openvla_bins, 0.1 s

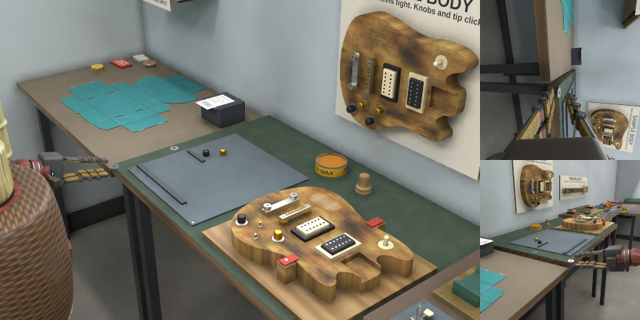R -413 21 1792, 80 -5 60, 19 -93 -32, 27. Base. Camera 1695, -2 -88 -47

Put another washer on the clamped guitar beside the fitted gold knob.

129 128 129 129 128 128 51 128 128 128
